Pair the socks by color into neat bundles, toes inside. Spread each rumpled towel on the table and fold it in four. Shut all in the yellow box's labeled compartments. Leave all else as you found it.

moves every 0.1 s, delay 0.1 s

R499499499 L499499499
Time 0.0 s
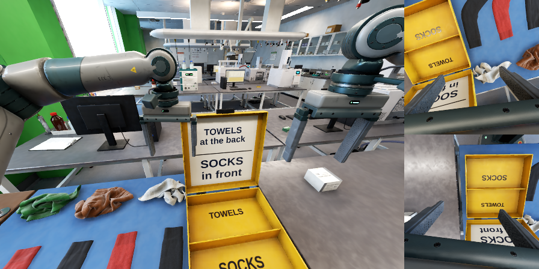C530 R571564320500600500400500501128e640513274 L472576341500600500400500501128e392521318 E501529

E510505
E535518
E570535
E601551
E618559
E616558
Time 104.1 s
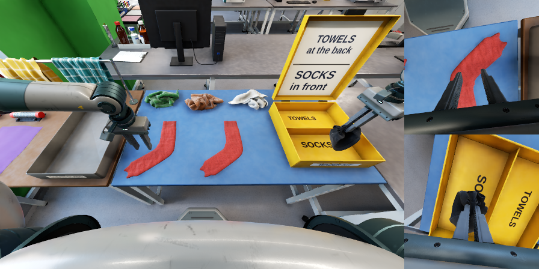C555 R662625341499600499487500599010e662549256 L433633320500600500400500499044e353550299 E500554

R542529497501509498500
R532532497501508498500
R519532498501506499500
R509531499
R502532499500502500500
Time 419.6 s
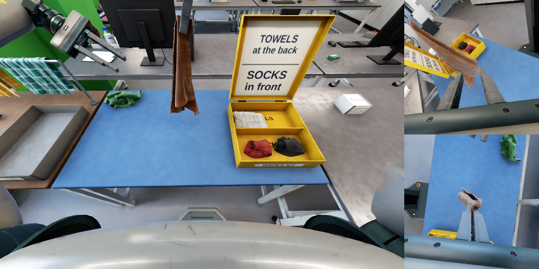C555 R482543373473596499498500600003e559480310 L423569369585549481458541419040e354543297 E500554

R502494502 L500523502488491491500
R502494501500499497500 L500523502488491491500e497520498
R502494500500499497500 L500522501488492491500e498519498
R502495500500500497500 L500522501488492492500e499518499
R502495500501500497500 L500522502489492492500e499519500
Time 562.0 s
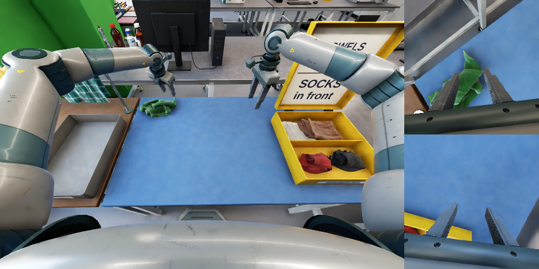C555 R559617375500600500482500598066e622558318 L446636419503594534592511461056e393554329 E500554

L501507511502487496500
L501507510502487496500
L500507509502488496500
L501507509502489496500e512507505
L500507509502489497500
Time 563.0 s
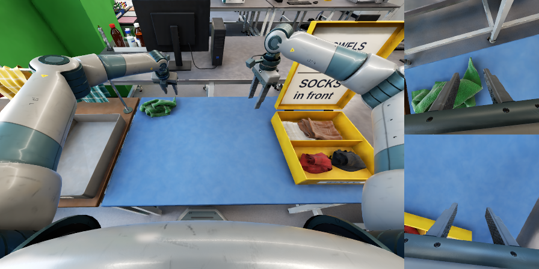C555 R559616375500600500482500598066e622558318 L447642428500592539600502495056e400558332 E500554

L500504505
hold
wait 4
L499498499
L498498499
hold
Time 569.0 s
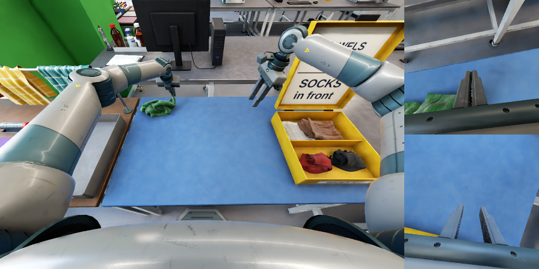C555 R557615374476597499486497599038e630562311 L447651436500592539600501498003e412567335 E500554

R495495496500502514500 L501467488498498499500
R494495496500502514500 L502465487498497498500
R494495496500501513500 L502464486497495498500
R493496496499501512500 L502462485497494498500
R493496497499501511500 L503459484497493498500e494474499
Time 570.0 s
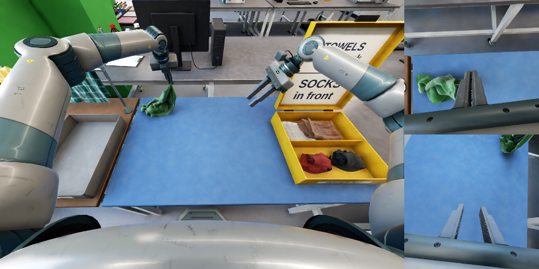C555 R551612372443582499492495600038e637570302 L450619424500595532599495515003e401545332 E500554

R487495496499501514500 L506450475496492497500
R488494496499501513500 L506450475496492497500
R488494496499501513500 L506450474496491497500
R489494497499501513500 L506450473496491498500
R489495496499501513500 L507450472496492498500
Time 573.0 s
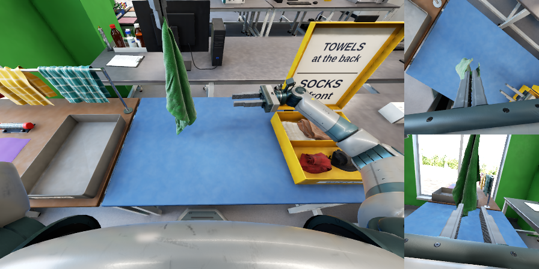C555 R531604366400507499500500600038e635602289 L468539367500599510570493571003e400497315 E500554

hold
hold
R497498498 L498500498
hold
hold
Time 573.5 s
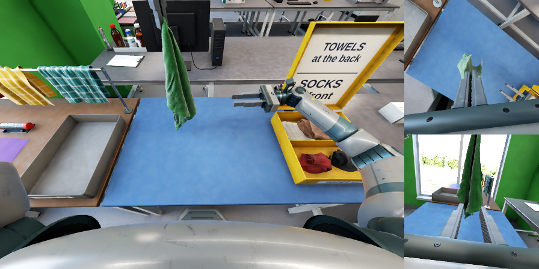C555 R530604365400507499499500600038e635602289 L468539367500599510570493571003e400497315 E500554

hold
hold
hold
hold
hold
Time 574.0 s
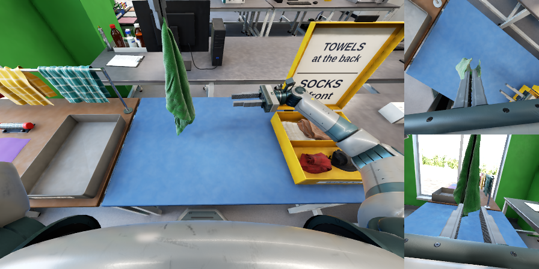C555 R530604365400507499499500600038e635602289 L468539367500599510570493571003e400497315 E500554

hold
hold
hold
hold
hold
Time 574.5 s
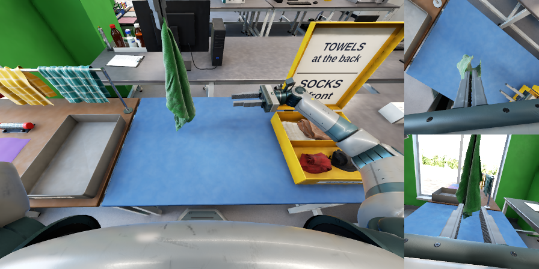C555 R530604365400507499499500600038e635602289 L468539367500599510570493571003e400497315 E500554

hold
hold
hold
hold
hold
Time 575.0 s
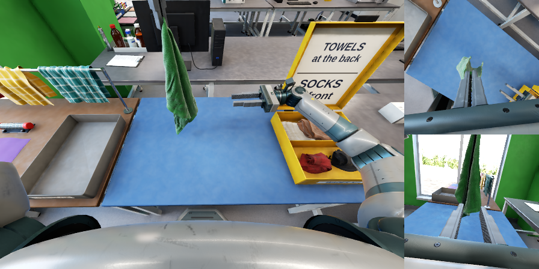C555 R530604365400507499499500600038e635602289 L468539367500599510570493571003e400497315 E500554

hold
hold
hold
hold
hold
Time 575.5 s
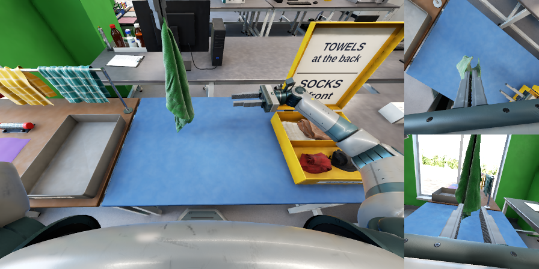C555 R530604365400507499499500600038e635602289 L468539367500599510570493571003e400497315 E500554

hold
hold
hold
hold
hold
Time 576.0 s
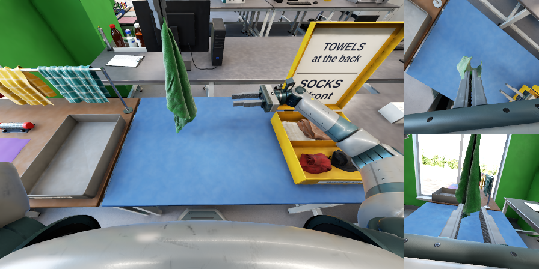C555 R530604365400507499499500600038e635602289 L468539367500599510570493571003e400497315 E500554

hold
hold
hold
hold
hold
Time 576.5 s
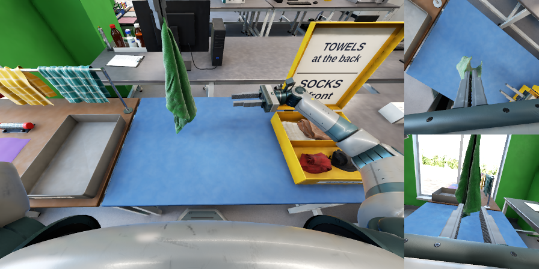C555 R530604365400507499499500600038e635602289 L468539367500599510570493571003e400497315 E500554

hold
hold
hold
hold
hold
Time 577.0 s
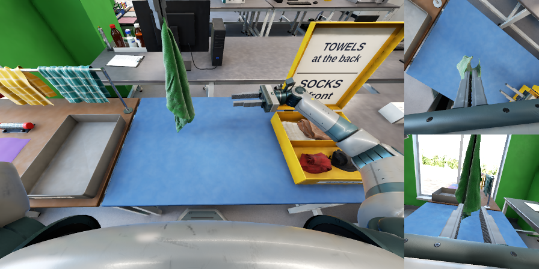C555 R530604365400507499499500600038e635602289 L468539367500599510570493571003e400497315 E500554

hold
hold
hold
hold
hold
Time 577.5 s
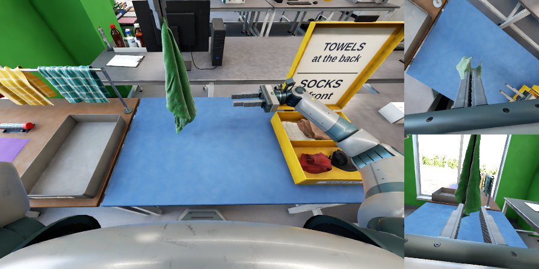C555 R530604365400507499499500600038e635602289 L468539367500599510570493571003e400497315 E500554

hold
hold
hold
hold
hold
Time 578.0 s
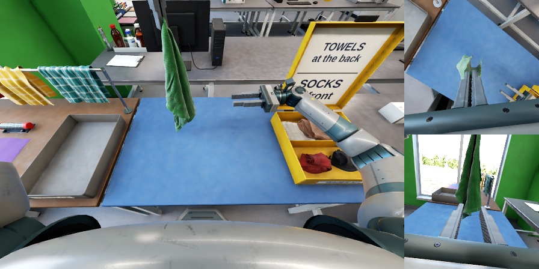C555 R530604365400507499499500600038e635602289 L468539367500599510570493571003e400497315 E500554

hold
hold
R498500498 L499499499500502500500
R497502498500499500500 L499499499500505500500
R496503498 L499499499500508501500
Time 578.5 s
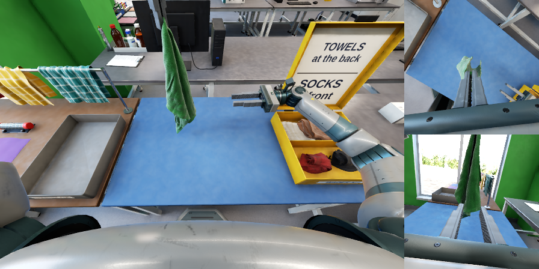C555 R530604365400507499499500600038e635602289 L468539367500599510572493569003e400497315 E500554

R495503498501498500500 L498499498500509501500
R495503498 L498499498500510501500
R494503498500498500500 L499499498500510501500
R494503498 L499498498500511501500
R494503497500498500500 L499498499500512501500
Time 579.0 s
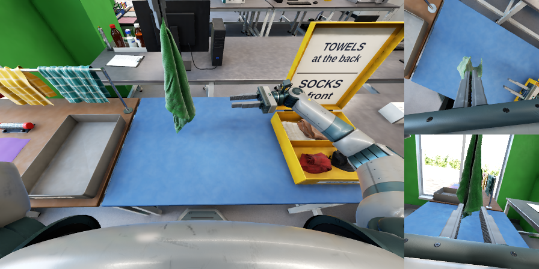C555 R528606365400507497497500600038e633603291 L468539367500599510581494558003e400498316 E500554

R494503497 L499499499500513501500
R493504497500498500500 L499499499500513501500e502501501
R492504497500498500500 L499500498500514501500e502496498
R492504497500498500500 L499499498500515502500e502491495
R491504496501498500500 L499499498501515502500
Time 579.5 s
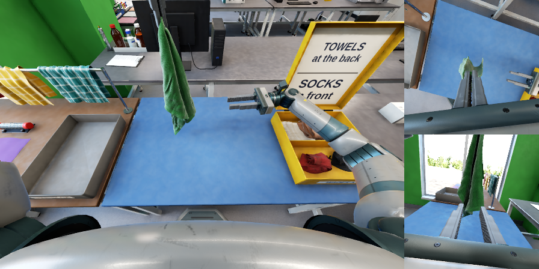C555 R525608364400507494494500600038e631604292 L468539367500600510591496541003e400497315 E500554

R491505496500498500500 L499498498501516502500
R490506496500497500500 L499499498500517501500
R489506496500497500500 L499499499500517501500
R488506496 L499500499500518501500
R488506495500497499500 L499500499500518502500
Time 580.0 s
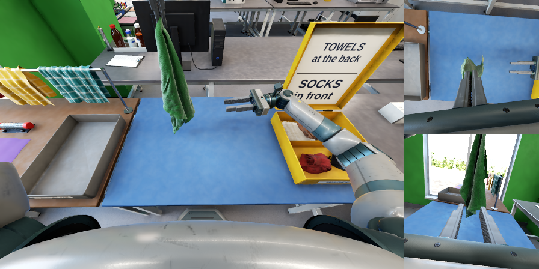C555 R522611363401506490490500600038e628607294 L468539367500599511598498519003e400498315 E500554

R488506495500497500500 L499499498500519502500
R487505495500497500500 L499498498500519502500
R487506495501497500500 L499499499500519502500e503498499
R486506495501497500500 L499499499500519502500e503493496
R485506494500497500500 L499499498500519502500
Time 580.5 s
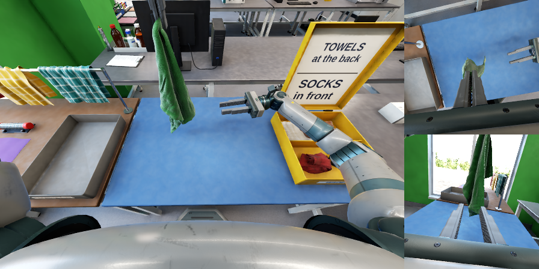C555 R517614361401507486486499599038e625609296 L468539367500599510600501491003e400497315 E500554

R485506494500497500500 L499498498500518502500
R485506493500497499500 L499499498500518502500
R485506494500497499500 L499499499500518502500
R484506493500497500500 L499499499500518502500
R485505493500497500500 L499499499500517502500
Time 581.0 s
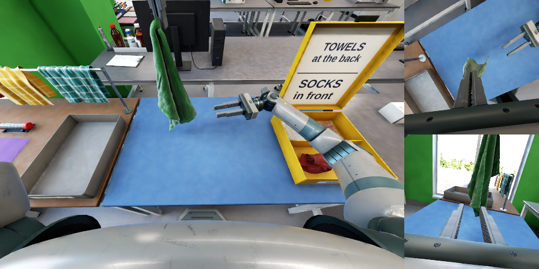C555 R510616359402507482482500598038e621611298 L468539367500599510594504465003e400498315 E500554

R485505493 L499499498500516501500
R485504494500498500500 L500499498500515501500
R485505494500498500500 L499499498500514501500e501497499
R486505494500497500500 L499499498500514502500e502492495
R487504494 L499499499500513501500
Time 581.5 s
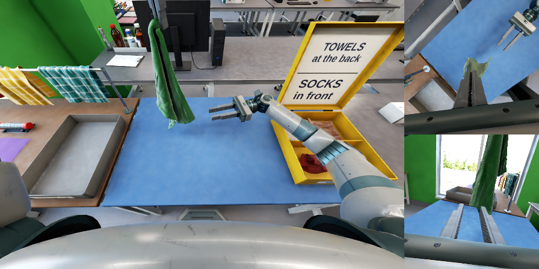C555 R504619357403507478478500597038e617613300 L468539367500599510583506444003e400498315 E500554

R487503493500498500500 L500499498500513501500
R488503494500498500500 L500499499500512501500
R488504494 L499499499500511501500
R489503495500498500500 L499499499500510501500
R489503494 L499499498500510501500
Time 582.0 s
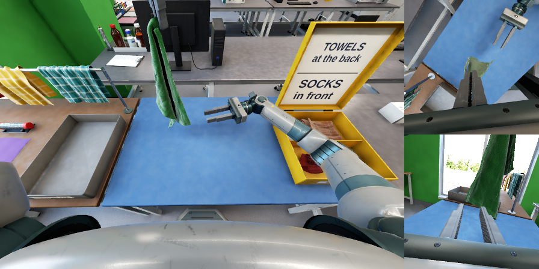C555 R500621355403506475475500597038e614614301 L468539367500599510573507432003e400497315 E500554

R489502495501498500500 L499499498500510501500
R490503495 L499499498500509501500
R493502496 L500499498500506501500
L500499499
R498499498
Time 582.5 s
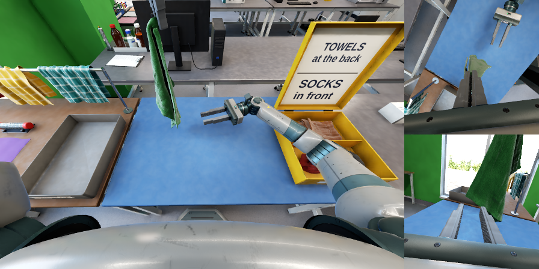C555 R496622353404507474474499596038e612616302 L468539367500600510565507425003e400498316 E500554

L500499499501501500500
hold
L499499498
hold
R500499499
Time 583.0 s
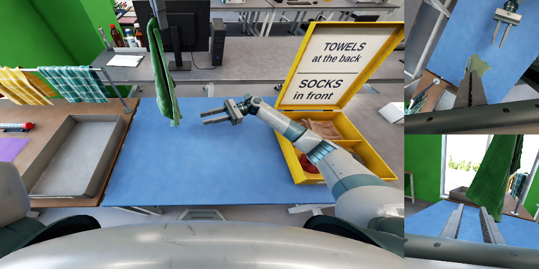C555 R496622353404507474474499596038e612616302 L468539367500599511565508424003e400498315 E500554

Re499496504
hold
hold
hold
hold
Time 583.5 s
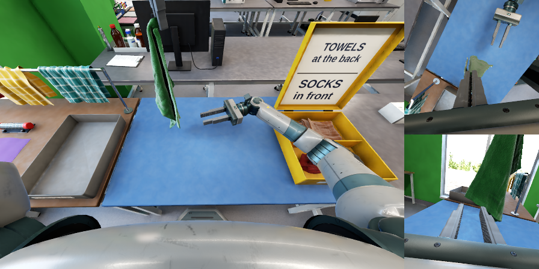C555 R496622353404507474474499596038e612615303 L468539367500599511565508424003e400498315 E500554

hold
hold
hold
hold
hold
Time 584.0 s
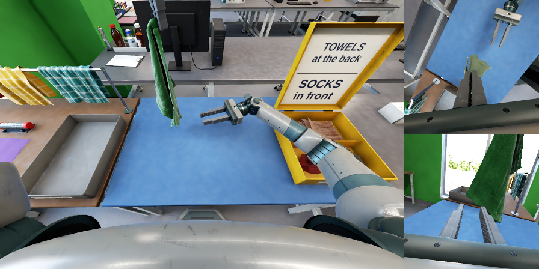C555 R496622353404507474474499596038e612615303 L468539367500599511565508424003e400498315 E500554

hold
hold
hold
hold
hold
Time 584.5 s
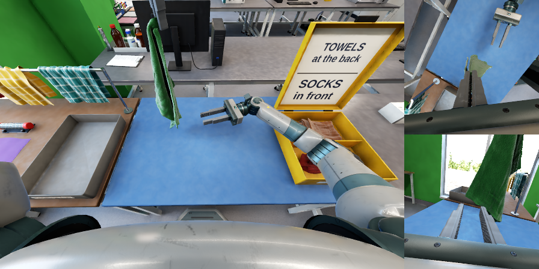C555 R496622353404507474474499596038e612615303 L468539367500599511565508424003e400498315 E500554

hold
hold
hold
hold
hold
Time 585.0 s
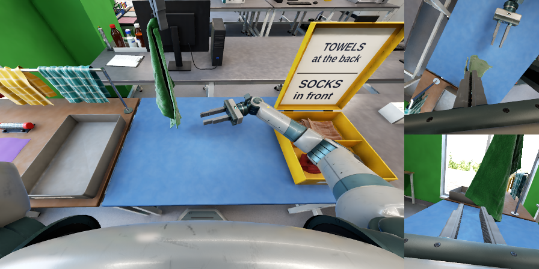C555 R496622353404507474474499596038e612615303 L468539367500599511565508424003e400498315 E500554

hold
hold
hold
hold
hold
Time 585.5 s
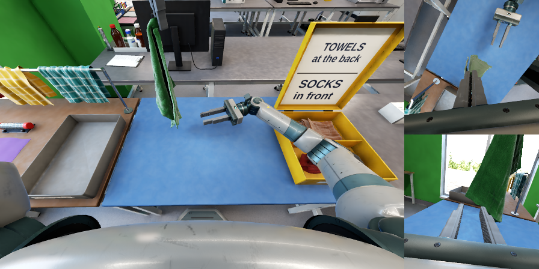C555 R496622353404507474474499596038e612615303 L468539367500599511565508424003e400498315 E500554

hold
hold
R498499495500503500500
R496499491500507500500
R495499488500510500500
R494499487500512500500
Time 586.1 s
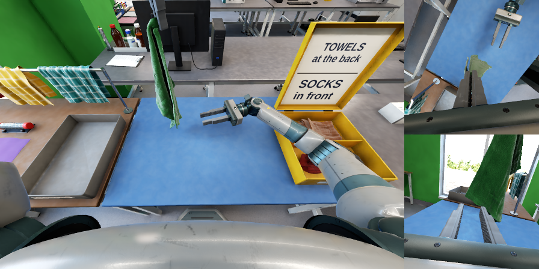C555 R495622352403507478478500598038e615616299 L468539367500599511565508424003e400498315 E500554

R493499487500513500500
R492500486500514500500
R492500486499515500500
R491500485500516500500
R491500485500517500500
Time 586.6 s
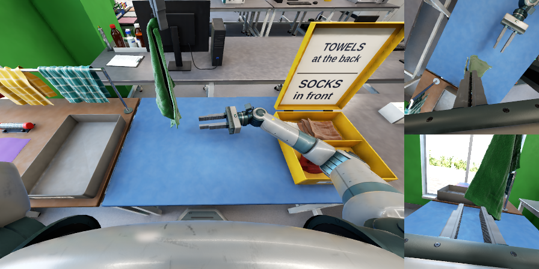C555 R492622347400507498498500600038e623617290 L468539367500599511565508424003e400498316 E500554

R490499485500518500500
R490499487500518500500
R489499488500517500500
R489497489500516501500
R491497491500514501500
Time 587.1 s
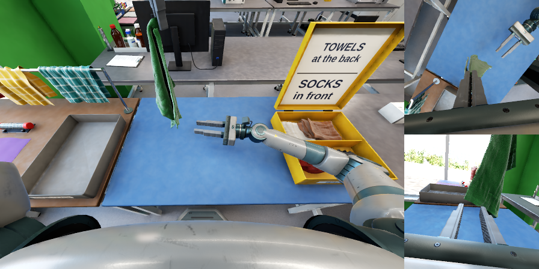C555 R488623342403507523523500597038e630610289 L468539368500599511565508424003e400498316 E500554

R493496493500513501500 L499499499
R494499495500514500500
R492500494499516499500
R490501494499519499500
R488501493500521499500
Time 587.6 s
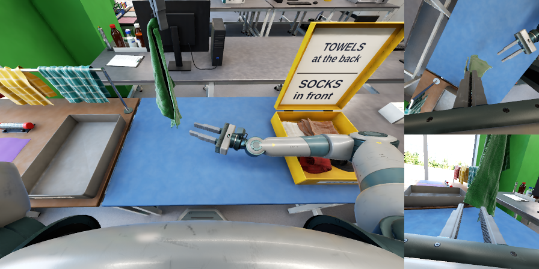C555 R485622339410506543543501590038e626597303 L468539368500599511565508424003e400498316 E500554

R487502494500522499500
R487501494500521499500
R488500495500520499500
R489500495500519500500e455535508
R489499496500518500500e454535505
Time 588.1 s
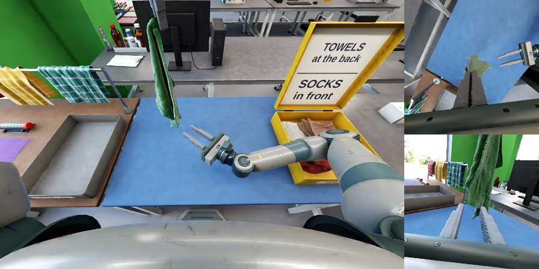C555 R480623337426507567567500574038e610610308 L468539367500599511565508424003e400498316 E500554

R490499496500517500500e454533503
R490499497500515500500e456532499
R491500498500514500500
R491500499500513500500
R492499499500512500500
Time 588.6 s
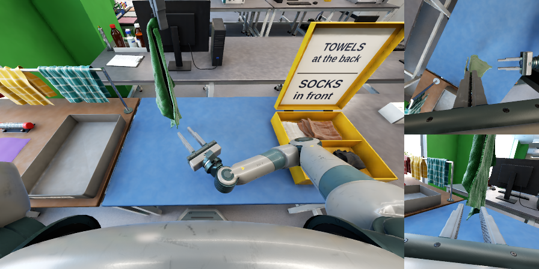C555 R476623336443507582582500557038e592623308 L468539368500599511565508424003e400498316 E500554

R492499499500511500500
R495499499500508500500
hold
hold
hold
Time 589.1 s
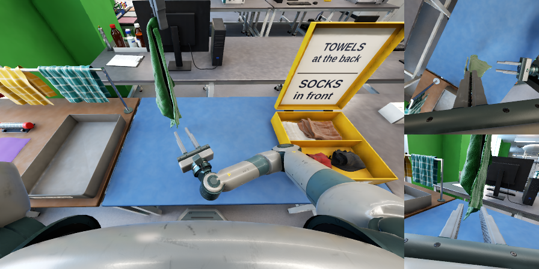C555 R473623336454508588589500546038e582628307 L468539368500599511565508424003e400498316 E500554

hold
hold
R501499499
hold
R502499499
hold
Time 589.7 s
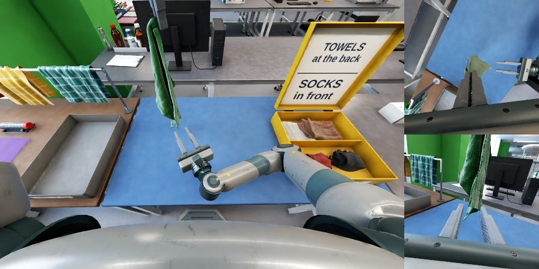C555 R473623336454508588589500546038e582628307 L468539368500599511565508424003e400498316 E500554

hold
hold
R498499502
R496499506
R494500510
R493500512
